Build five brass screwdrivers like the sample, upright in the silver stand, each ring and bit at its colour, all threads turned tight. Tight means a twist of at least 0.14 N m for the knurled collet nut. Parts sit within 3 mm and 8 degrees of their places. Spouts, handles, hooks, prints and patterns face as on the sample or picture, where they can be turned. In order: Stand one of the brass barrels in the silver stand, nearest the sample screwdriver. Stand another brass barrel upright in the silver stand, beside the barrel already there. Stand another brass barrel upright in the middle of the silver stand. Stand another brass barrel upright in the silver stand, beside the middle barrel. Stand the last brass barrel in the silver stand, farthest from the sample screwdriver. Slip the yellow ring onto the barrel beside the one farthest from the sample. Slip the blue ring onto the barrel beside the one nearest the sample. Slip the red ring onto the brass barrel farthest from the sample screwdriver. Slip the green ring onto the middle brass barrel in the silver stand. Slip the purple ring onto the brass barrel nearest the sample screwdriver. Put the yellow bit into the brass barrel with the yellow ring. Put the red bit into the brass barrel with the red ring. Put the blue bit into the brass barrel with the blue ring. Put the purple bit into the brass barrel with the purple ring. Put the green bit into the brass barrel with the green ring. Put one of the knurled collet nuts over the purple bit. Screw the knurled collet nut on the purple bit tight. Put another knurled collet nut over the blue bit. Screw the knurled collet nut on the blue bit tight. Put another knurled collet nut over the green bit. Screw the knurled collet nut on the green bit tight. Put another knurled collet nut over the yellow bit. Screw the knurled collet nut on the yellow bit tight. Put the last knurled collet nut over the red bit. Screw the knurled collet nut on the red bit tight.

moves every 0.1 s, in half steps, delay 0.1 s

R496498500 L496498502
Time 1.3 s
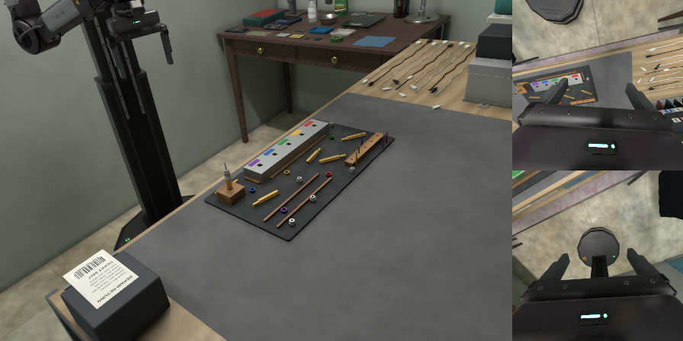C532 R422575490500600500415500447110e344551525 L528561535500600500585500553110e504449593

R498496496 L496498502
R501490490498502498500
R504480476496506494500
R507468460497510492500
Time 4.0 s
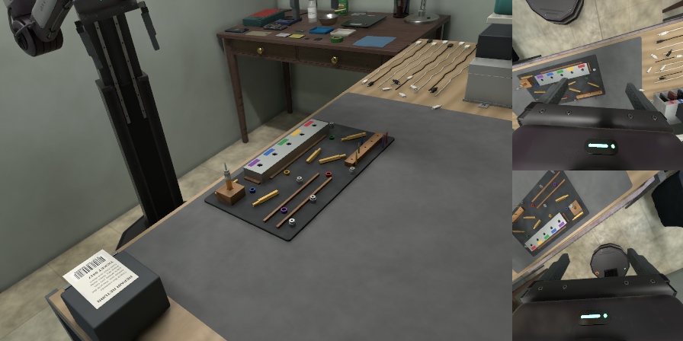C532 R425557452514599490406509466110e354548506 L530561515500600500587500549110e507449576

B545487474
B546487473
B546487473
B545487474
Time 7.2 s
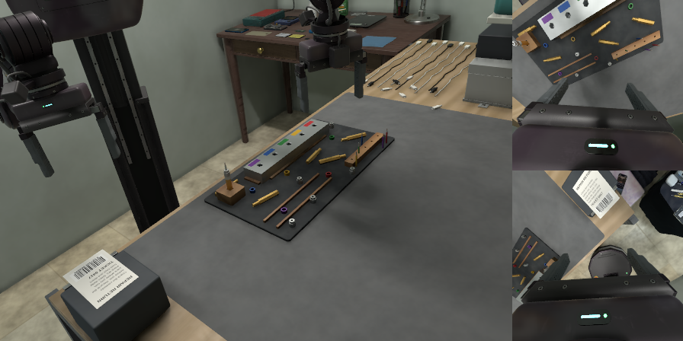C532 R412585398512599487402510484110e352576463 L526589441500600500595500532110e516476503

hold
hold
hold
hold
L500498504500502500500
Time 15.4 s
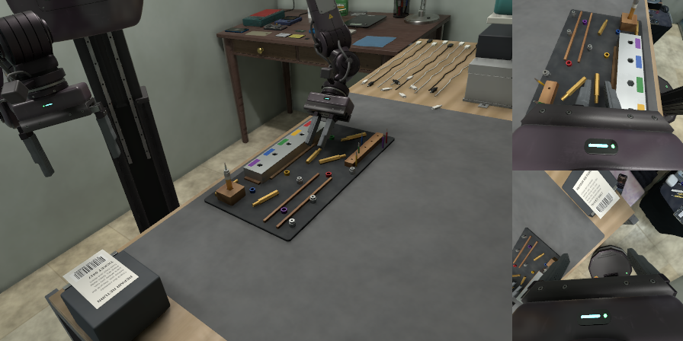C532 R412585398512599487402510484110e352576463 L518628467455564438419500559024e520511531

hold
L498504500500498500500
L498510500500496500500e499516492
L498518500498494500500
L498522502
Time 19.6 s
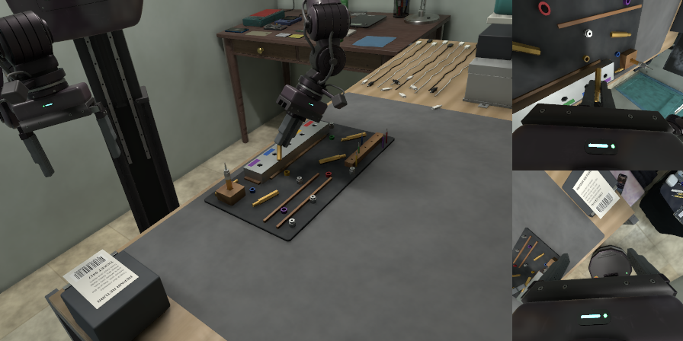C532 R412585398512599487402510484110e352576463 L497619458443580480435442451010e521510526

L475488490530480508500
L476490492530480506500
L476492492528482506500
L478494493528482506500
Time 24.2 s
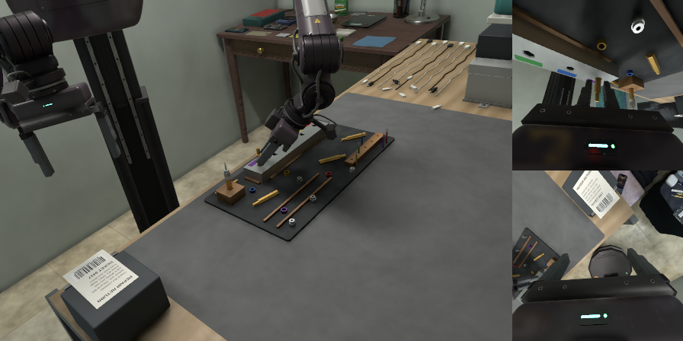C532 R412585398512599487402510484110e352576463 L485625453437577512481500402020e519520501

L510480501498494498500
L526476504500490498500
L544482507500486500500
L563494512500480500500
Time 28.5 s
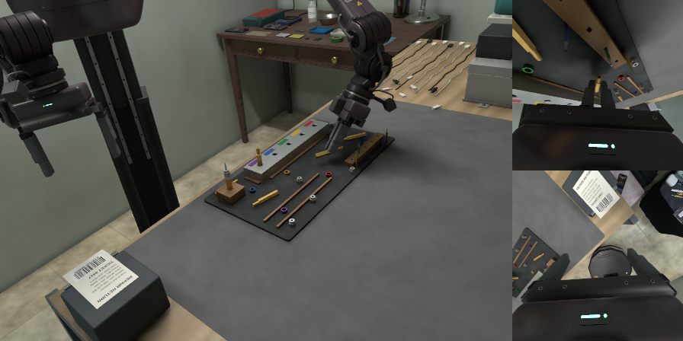C532 R412585398512599487402510484110e352576463 L527628460451583473510475404010e521516520

L478482503479516477500
L474482502479516477500
L472482504479516477500
L470482506480516475500
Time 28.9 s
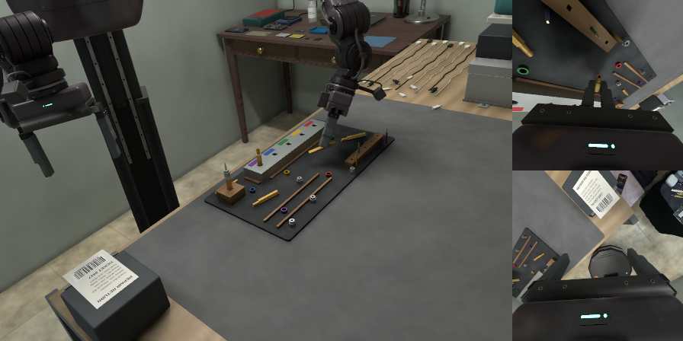C532 R412585398512599487402510484110e352576463 L522625460462586465493460409010e520509531

L470484506482516475500
L468484506482516475500
L468484506482518475500
L466486506484518473500
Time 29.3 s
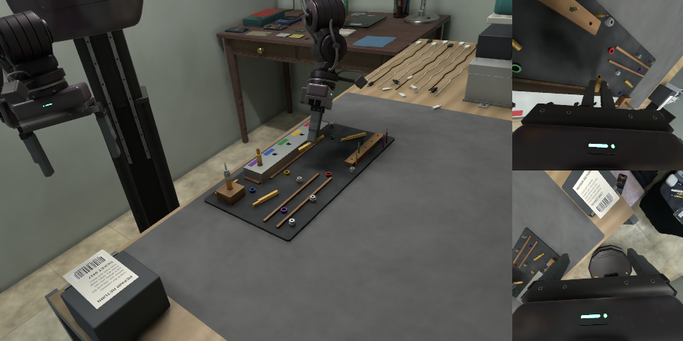C532 R412585398512599487402510484110e352576463 L516621461474586457473450418010e518503539

L466486506486516473500
L466486506486516473500
L466486506486516471500
L468488506486516471500
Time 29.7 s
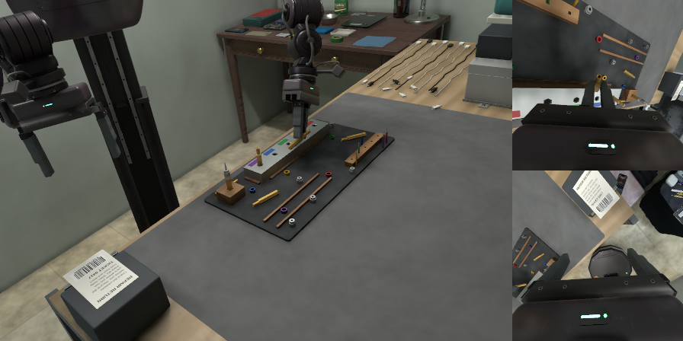C532 R412585398512599487402510484110e352576463 L509619462486585449452449429010e516498543

L468490506488516471500
L468490504488516471500
L470492504488516469500
L472494506488516469500
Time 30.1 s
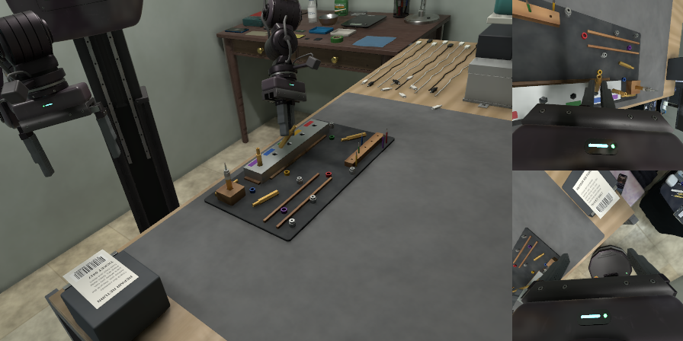C532 R412585398512599487402510484110e352576463 L502616463498582442433456441010e515497544

L474496506490516469500
L476498504490514467500
L480498503490514467500
L482500501492514467500
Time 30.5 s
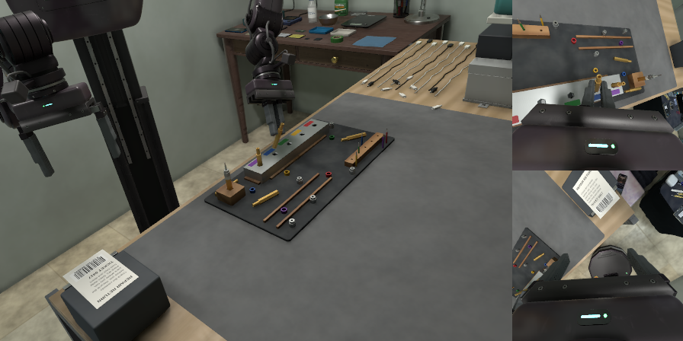C532 R412585398512599487402510484110e352576463 L496616464510576435417470452010e516500542

L486502501492514467500
L490504501494514468500
L494506500494512470500
L496504500495508478500
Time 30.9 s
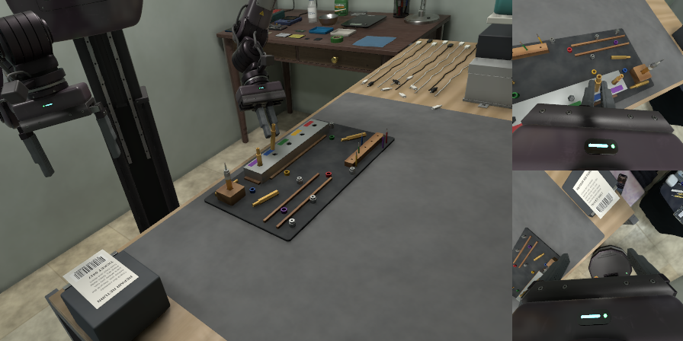C532 R412585398512599487402510484110e352576463 L494617465520568430408490463010e518509536

L496502502497504486500
hold
hold
hold
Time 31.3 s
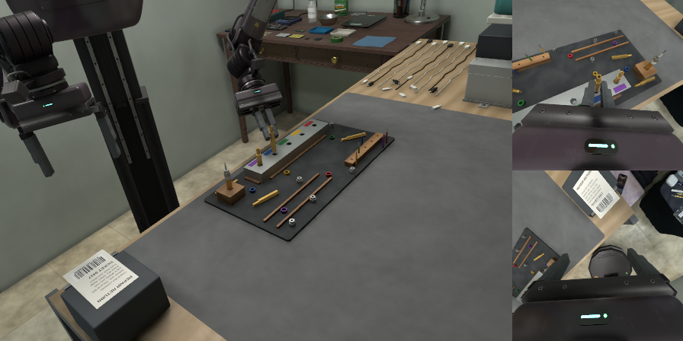C532 R412585398512599487402510484110e352576463 L493618464525564427406500467010e518515533

hold
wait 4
L498502500
L500504500
L500506500
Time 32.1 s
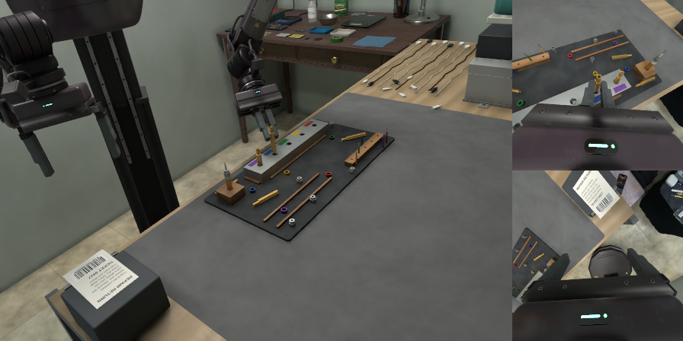C532 R412585398512599487402510484110e352576463 L493618464525564427406499467010e518515533

L498508502
L498510502
L498510502
L498508502
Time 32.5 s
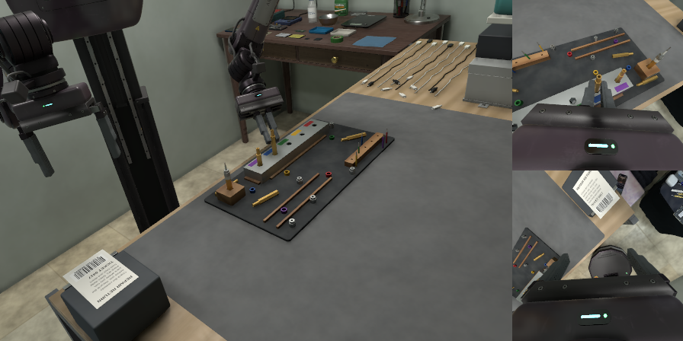C532 R412585398512599487402510484110e352576463 L494620464525564427406500467010e518517532

L498508502
L498510500
L498510500
L498508502e501508488
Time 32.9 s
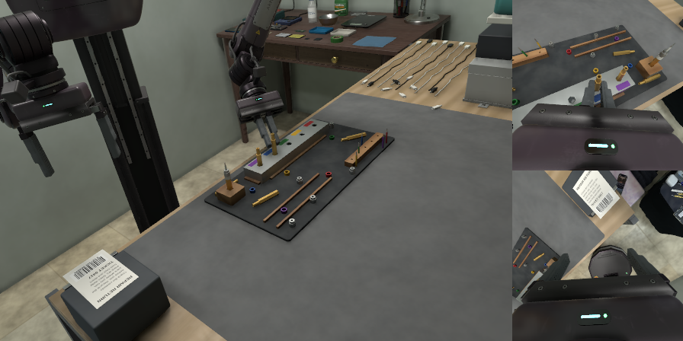C532 R412585398512599487402510484110e352576463 L494623464525564427406499467010e518519531

L498508502
L498508500
hold
L498500502
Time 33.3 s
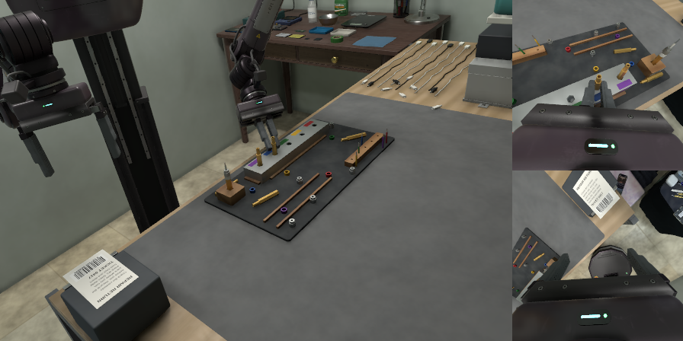C532 R412585398512599487402510484110e352576463 L494625464525564427406499467010e518521529

hold
hold
L496498500500500498510
hold
L498498502
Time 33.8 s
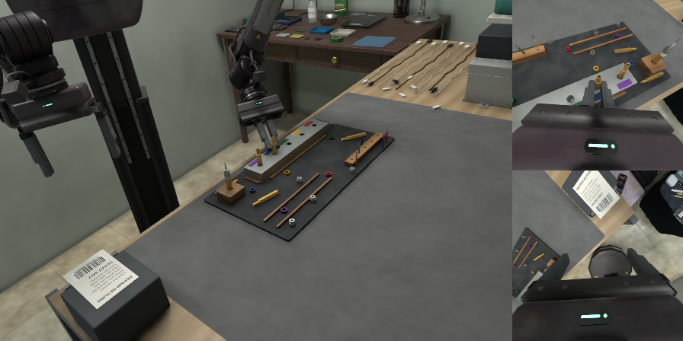C532 R412585398512599487402510484110e352576463 L494625464525564428406500467010e518521529

hold
hold
hold
L498498502
L496490506
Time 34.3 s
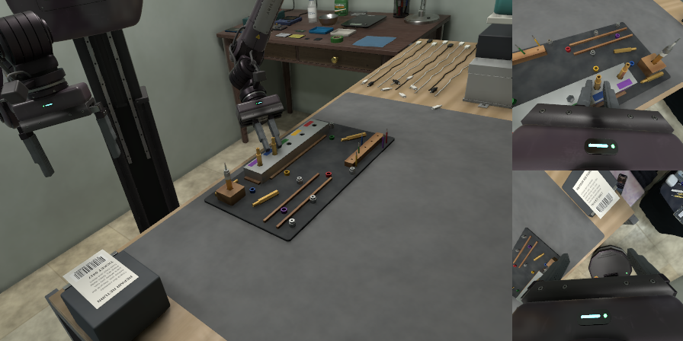C532 R412585398512599487402510484110e352576463 L494625464525564427406500467020e518521529

L495480510
L495470514504502498500
L493466516508506493500
L499474514513508485500
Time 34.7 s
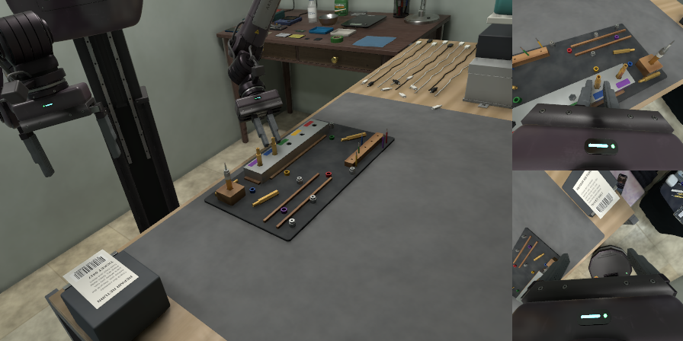C532 R412585398512599487402510484110e352576463 L493621466525565428405501468020e518517531

L505488510517512481500
L510496507521514479500
L514498507523514477500
L519500509526514476500
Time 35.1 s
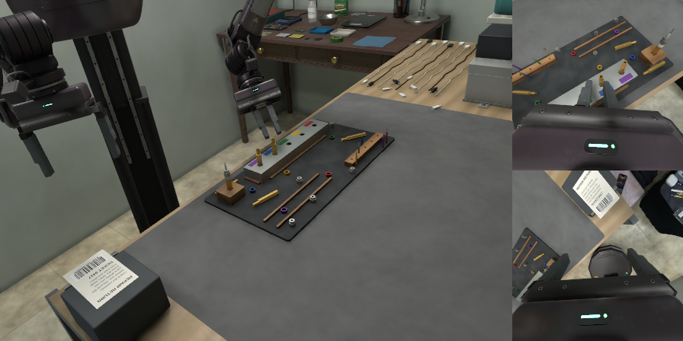C532 R412585398512599487402510484110e352576463 L495618468529570435404518477020e518512535

L523502510525516478504
L527502510525516480500
L531504512525516480500
L531504512525516480500
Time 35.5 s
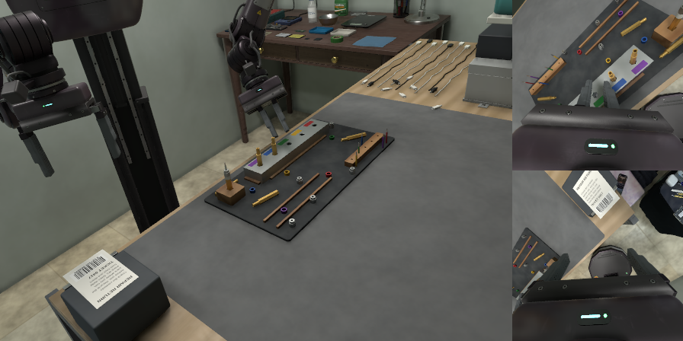C532 R412585398512599487402510484110e352576463 L500619470534576445407537494020e518507537

L535504512525516480500
L537504512525518482500
L539506515527518484500
L539506515527518484500
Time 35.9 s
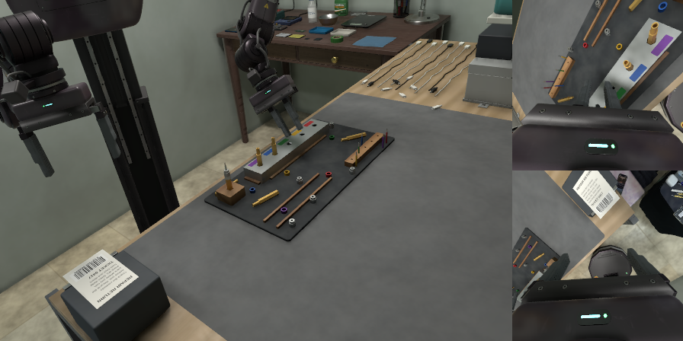C532 R412585398512599487402510484110e352576463 L509620472540580456415550514024e517504539

L541506513527516484500
L541506513529516484500
L541506515529518484500
L541506515529518486500
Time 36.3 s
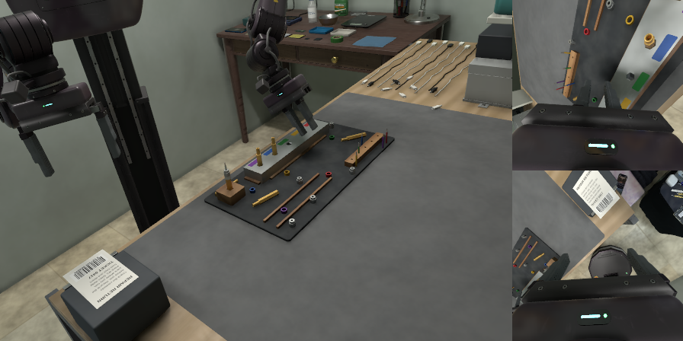C532 R412585398512599487402510484110e352576463 L518622475545583468425555536024e517503540

L539506513529518488500
L539506513529518488500
L539508515531518488500
L537506514531518490500
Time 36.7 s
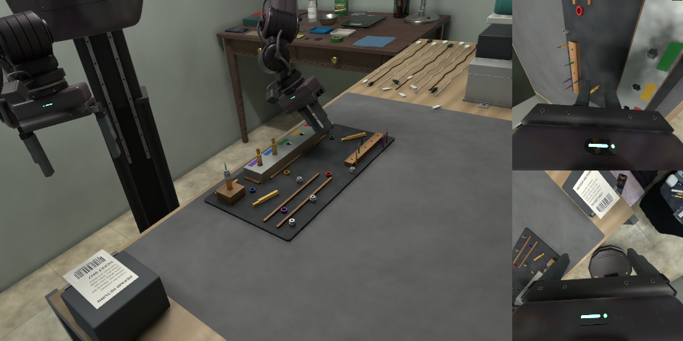C532 R412585398512599487402510484110e352576463 L528624478550584480437551558024e518504538

L535506512531518490500
L533506512531518490500
L529506512531518492500
L527504512531518492500
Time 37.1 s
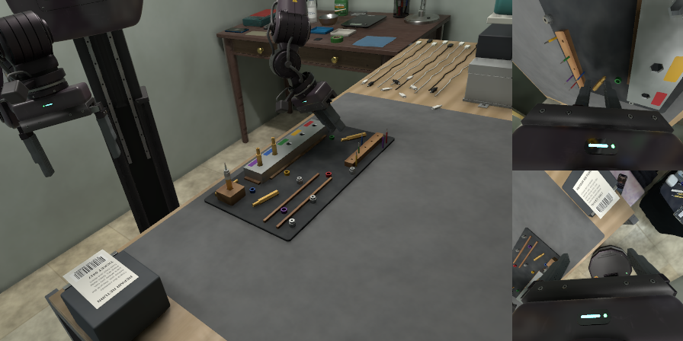C532 R412585398512599487402510484110e352576463 L536626480555583492451540577024e519507535

L525504512531518492500
L521504509530516494500
L517502509532516494500
L512502507532516496500
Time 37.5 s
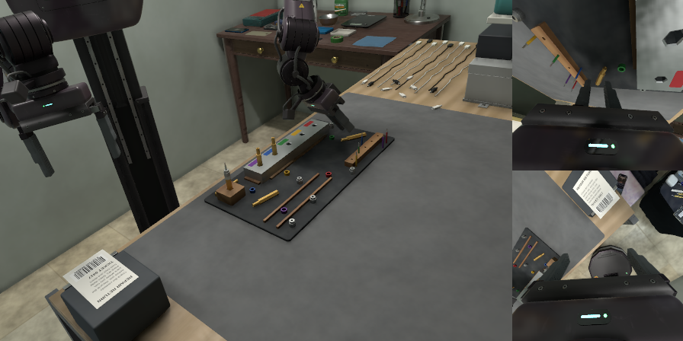C532 R412585398512599487402510484110e352576463 L543627483559581504464522591024e520511529

L506502506528514496500e505520460
L504500504520510497500
L502498502514508497500
hold
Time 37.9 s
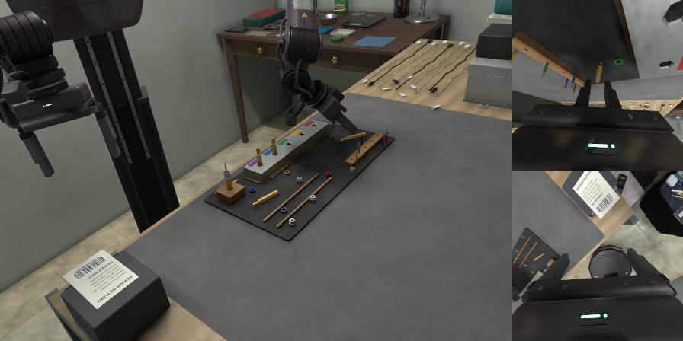C532 R412585398512599487402510484110e352576463 L545628484562577514475503597024e520515522

hold
hold
hold
hold
L498504500
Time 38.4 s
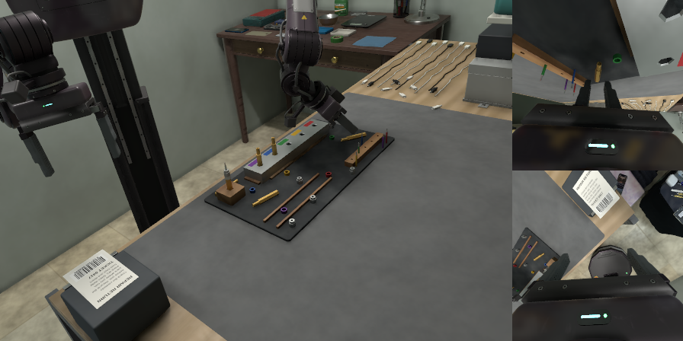C532 R412585398512599487402510484110e352576463 L545628484563576515476500597024e520516521

L498512502
L500518502500498502500
L500522502
L498518502500500500500
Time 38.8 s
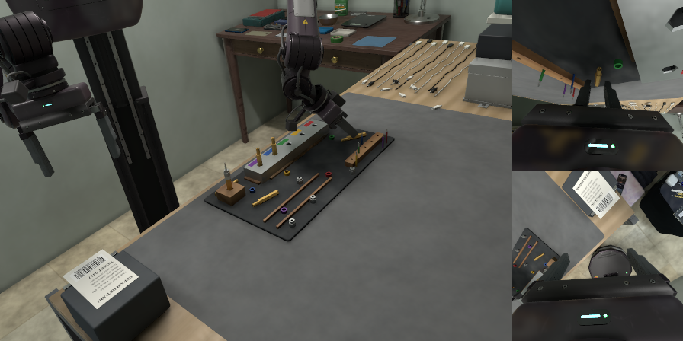C532 R412585398512599487402510484110e352576463 L545631484562577516475500597024e520518520

L496512502
hold
L498500500
L498498502500500500476
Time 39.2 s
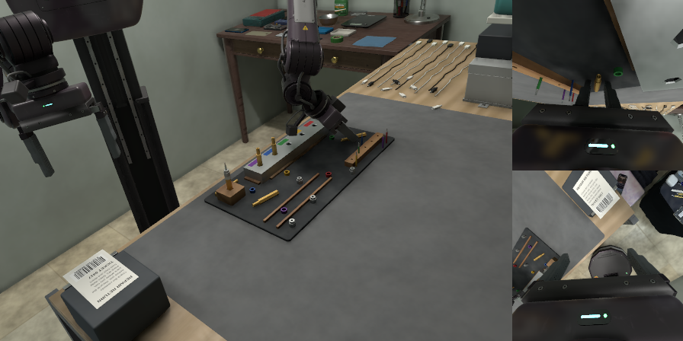C532 R412585398512599487402510484110e352576463 L545634484562577516476500597024e520519519

L498498502
hold
hold
hold
hold
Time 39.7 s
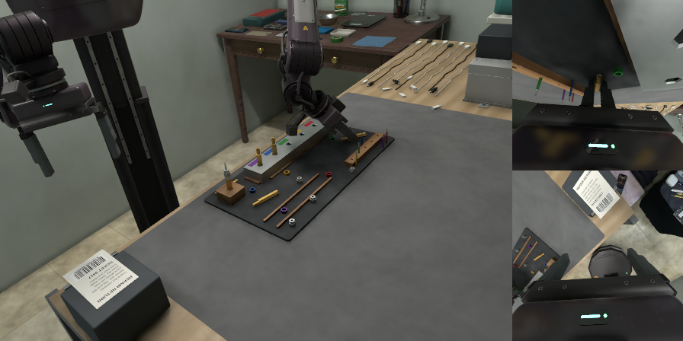C532 R412585398512599487402510484110e352576463 L545634484562577516476500597011e520519519

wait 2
L498492500498500502500
L496486500494498504500
L492482499489496509500
L488478499483496517500
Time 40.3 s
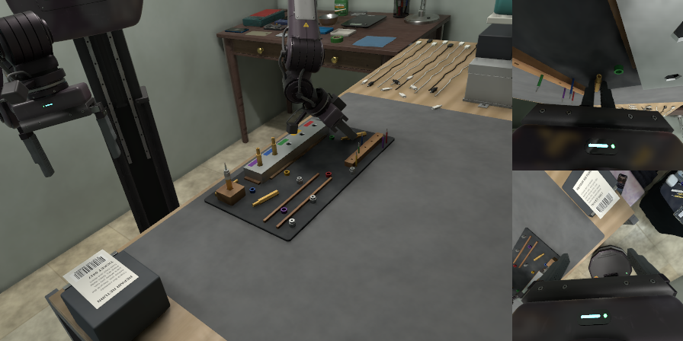C532 R412585398512599487402510484110e352576463 L545633484561578515475501597010e520518520

L482478497479494523500
L478480497476492525500
L474480494476492527500
L470480492478494527500
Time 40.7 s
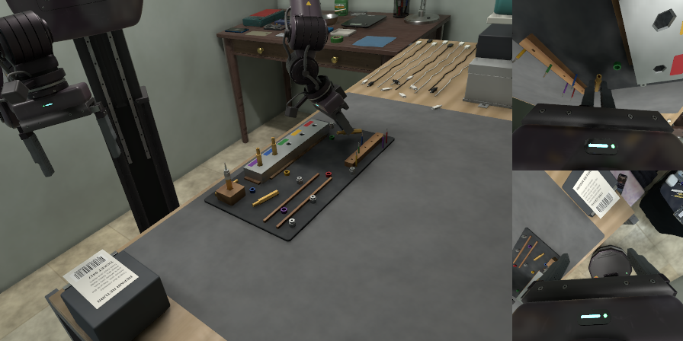C532 R412585398512599487402510484110e352576463 L542629483547588505469511594010e520510531

L464480492478492527500
L462480494478492527500
L460480493478492527500
L458480493478490527500
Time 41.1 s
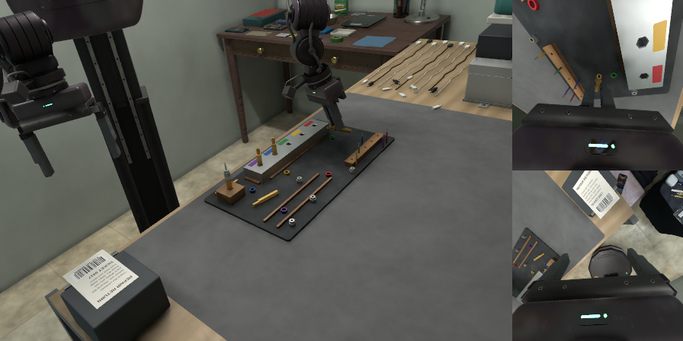C532 R412585398512599487402510484110e352576463 L535625481528596492461520590010e517502540

L456480493480490529500
L454482493480492529500
L454482493480492529500
L456482493482492529500e489492519
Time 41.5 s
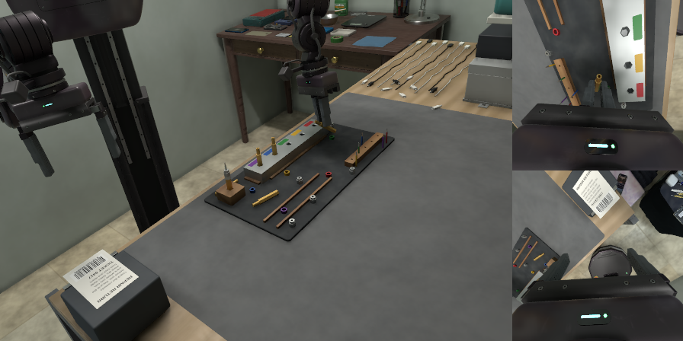C532 R412585398512599487402510484110e352576463 L526621479508597478450523583010e514497546

L456486493484492531500e491496517
L456486493482492531500
L460488495484492531500
L460490493484492531500
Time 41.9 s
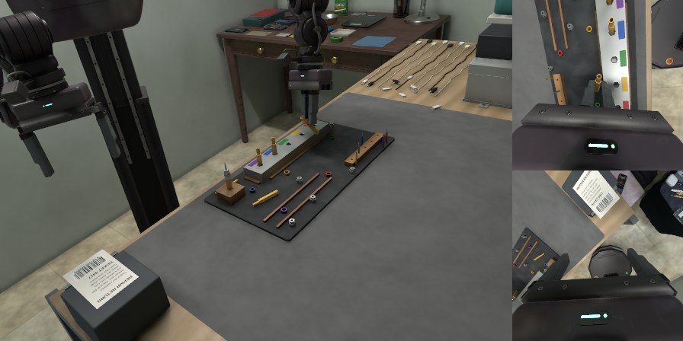C532 R412585398512599487402510484110e352576463 L516617478488593465439521577010e512495550

L462494494484492531500
L466496496486492531500
L470498494486492531500
L474500494486494531500
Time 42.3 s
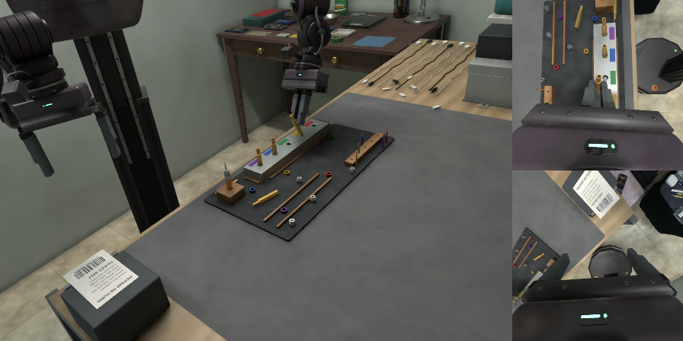C532 R412585398512599487402510484110e352576463 L509616476469583453430513570010e512496550

L480502497486494531500
L484504499488494527500
L488502499493496520500
L492500499495498512500
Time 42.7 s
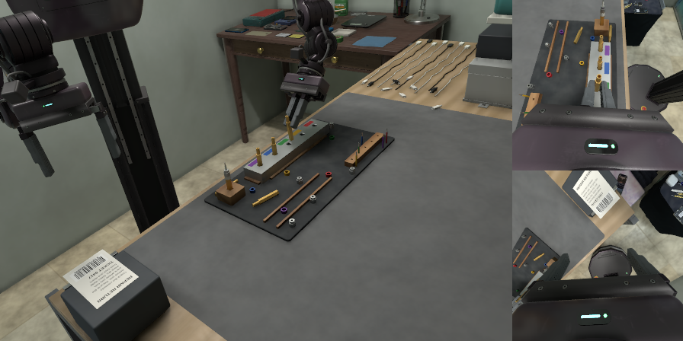C532 R412585398512599487402510484110e352576463 L504617475454569444425503566010e514499546

L496500502498500506500
L498500502
hold
hold
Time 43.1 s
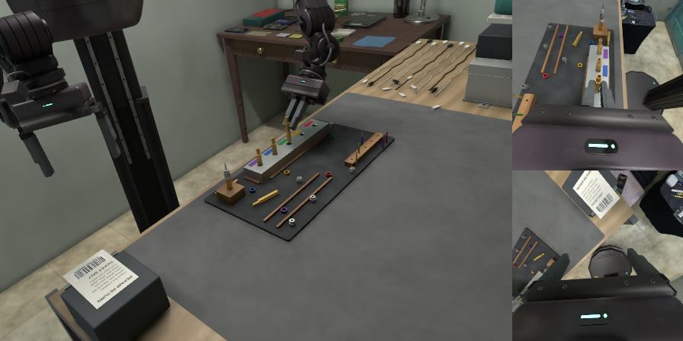C532 R412585398512599487402510484110e352576463 L504618475450565442424500566010e515501544

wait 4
L498500502
L498504502
L496508502
L496508500
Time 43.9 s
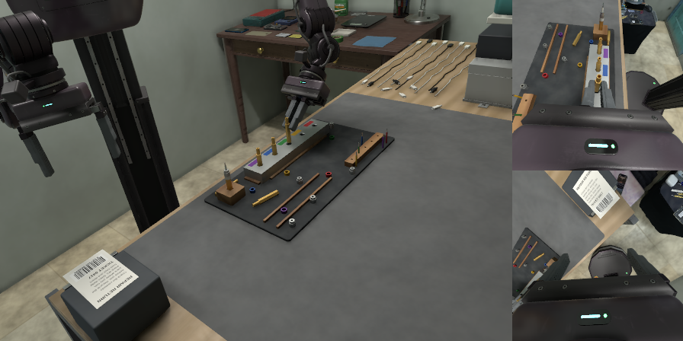C532 R412585398512599487402510484110e352576463 L504618475450565442425500566010e515501544

L498508500
L498508502
L498510502
L498510500
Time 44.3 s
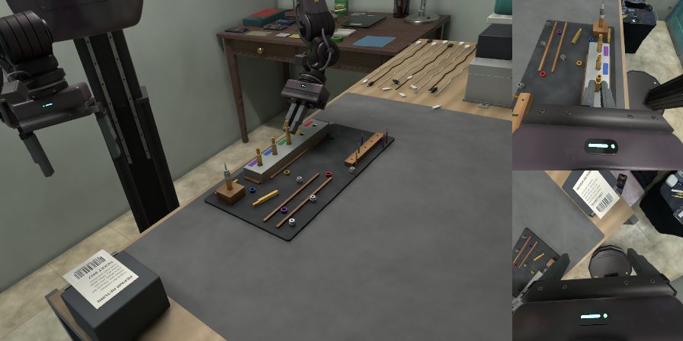C532 R412585398512599487402510484110e352576463 L503621475450565442425500566010e516503542

L498510500
L498508502
L498508502
L498508500
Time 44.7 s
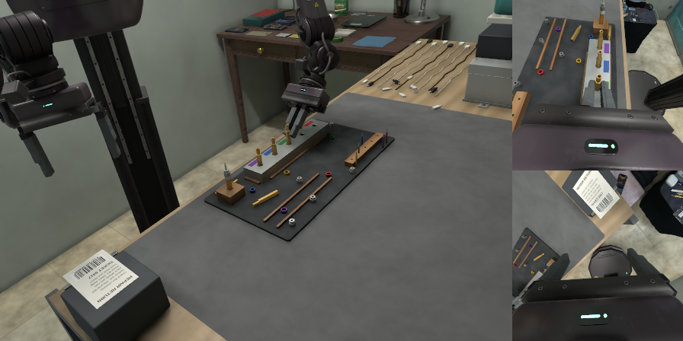C532 R412585398512599487402510484110e352576463 L503623475450565442425500566010e517504540

L498508500
L498506500
hold
hold
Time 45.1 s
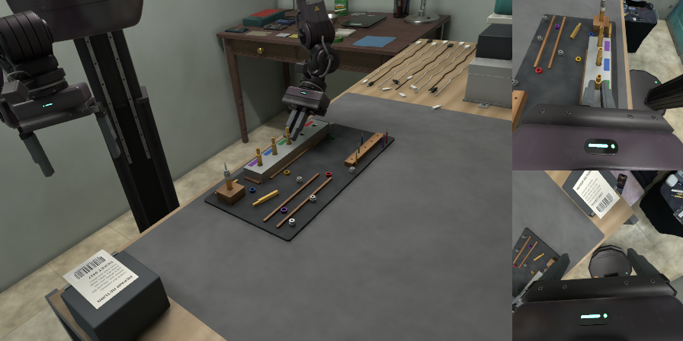C532 R412585398512599487402510484110e352576463 L503625475450564442425500566010e518506539

L498498502
hold
hold
hold
L498498500500500500510
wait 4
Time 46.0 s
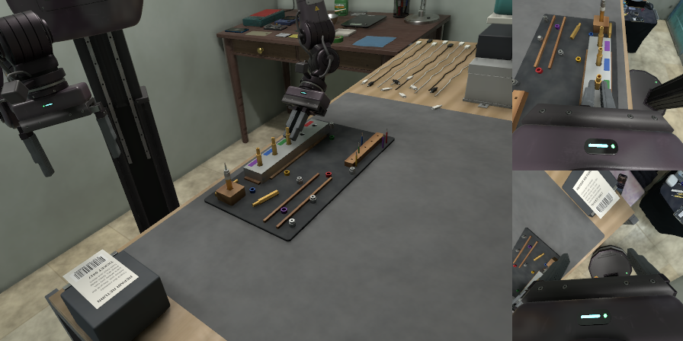C532 R412585398512599487402510484110e352576463 L503625475450564442425500566010e518506538

hold
L498494504
L500488506
L502476506502500496500
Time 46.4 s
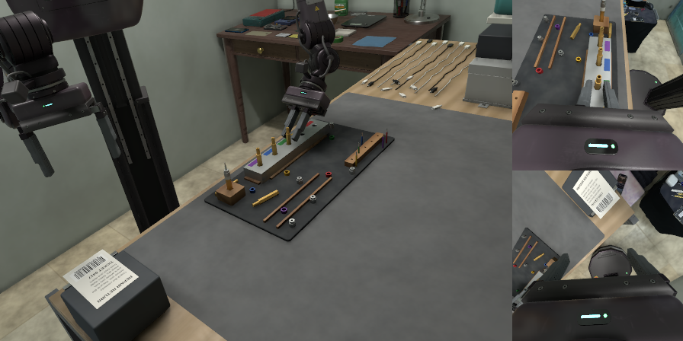C532 R412585398512599487402510484110e352576463 L503625475450564442425500566020e517506539

L504460504508502493500
L500450498513504487500
L493452486519506481500
L486462471523508477496
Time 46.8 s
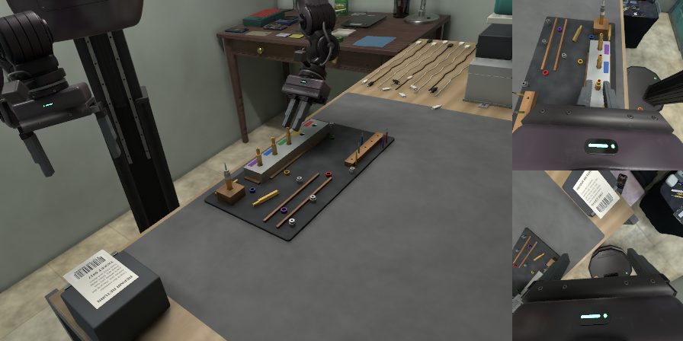C532 R412585398512599487402510484110e352576463 L504617475453570447425501566020e514499546

L483474459524508475500
L479486447526508476500
L474498438526510476500
L472508432525510478500
